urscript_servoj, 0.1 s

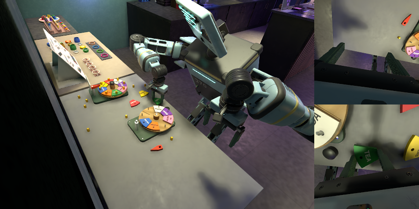R joints 131 47 -104 137 -92 81 69, 358 -172 26, 0 0 -100, 35 -94 0, 55. L joints 151 59 -88 103 -69 112 -131, 457 328 265, 0 0 -100, 0 -100 0, 110. Torso joints 323. Base. Camera 892 523 740, -46 -60 -65, -82 58 5
servoj([2.2882, 0.8142, -1.8116, 2.3887, -1.5975, 1.4108, 1.2025]) # right
rq_move(127) # right
servoj([2.6383, 1.0306, -1.5402, 1.8054, -1.1961, 1.9467, -2.2899]) # left
rq_move(0) # left
set_torso([0.323])
set_base([0.000, 0.000, 0.0000])

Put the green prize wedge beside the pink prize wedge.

servoj([2.3576, 0.7574, -1.7587, 2.3432, -1.4820, 1.4395, 1.2378]) # right
rq_move(152) # right
servoj([2.6355, 1.0318, -1.5388, 1.8055, -1.1976, 1.9465, -2.2910]) # left
set_base([0.000, 0.000, -0.0001])
